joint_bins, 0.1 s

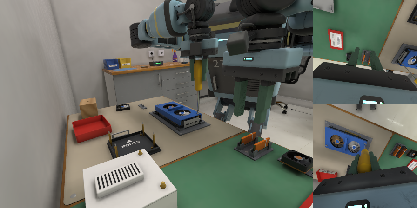R joints 124 17 -82 106 98 -97 -103, 420 -19 181, -2 0 -100, -22 98 0, 27. L joints 118 32 -83 84 -91 97 -148, 578 176 146, 0 -1 -100, -35 -94 1, 33. Torso joints 385. Base. Camera 912 239 274, -69 -65 -32, -67 74 -6

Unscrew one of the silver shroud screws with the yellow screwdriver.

128 129 128 129 128 130 173 0 128 128 128 128 128 128 128 77 128 128 128 128
